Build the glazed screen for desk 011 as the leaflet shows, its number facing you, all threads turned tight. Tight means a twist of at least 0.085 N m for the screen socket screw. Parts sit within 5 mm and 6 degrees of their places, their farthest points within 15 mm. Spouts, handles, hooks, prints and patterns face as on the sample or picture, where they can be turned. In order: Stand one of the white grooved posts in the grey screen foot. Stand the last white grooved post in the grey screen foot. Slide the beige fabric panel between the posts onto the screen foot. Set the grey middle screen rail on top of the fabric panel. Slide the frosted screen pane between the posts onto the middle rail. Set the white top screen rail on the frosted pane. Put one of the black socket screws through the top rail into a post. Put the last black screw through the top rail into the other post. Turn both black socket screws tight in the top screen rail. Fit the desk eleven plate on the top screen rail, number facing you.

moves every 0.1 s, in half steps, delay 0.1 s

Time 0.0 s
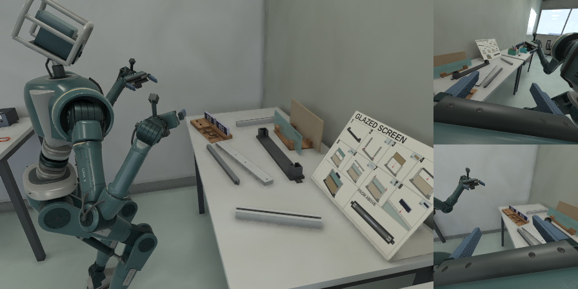C525 R454582490507515599597476496110e406633420 L410579599561513422421515441110e329626618

hold
R500494500 L500494500
R500480500e502482499 L500480500e500482500
R500464500e500464500 L500464500e500464500
R500454500e502454499 L500452500e501454502
R500452500e506454498 L500452500e502454504
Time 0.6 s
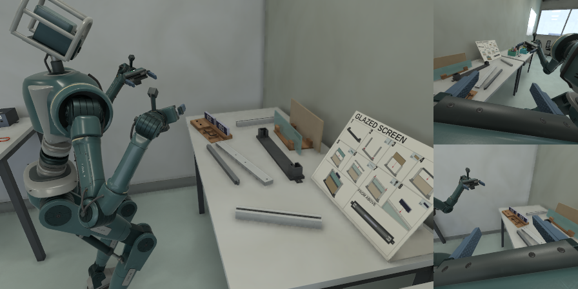C525 R454578490507515599597476496110e406629420 L410575599561513422421515441110e330621618

R500454500e504456498 L500454500e501456502
R500464500e494462502 L500464500e498462496
R500480500e487474505 L500482500e495474493
R500496500
hold
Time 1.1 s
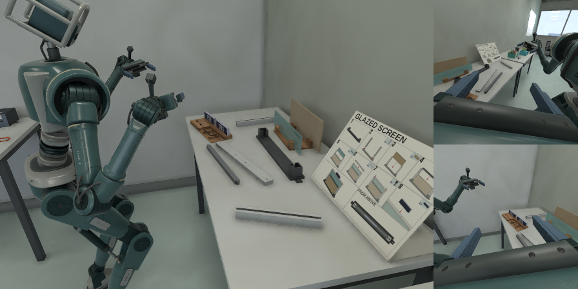C525 R454567490507515599597476496110e406618420 L410565599561513422421515441110e329611618

hold
hold
hold
B501499497
B505496491
B509492483
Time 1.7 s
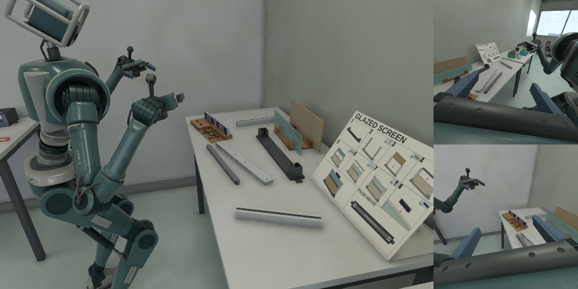C525 R454568489508515599597476496110e405618420 L410565599561513422421515441110e330611618

B513487475
B517483468
B521480460
B524477453
B527473447
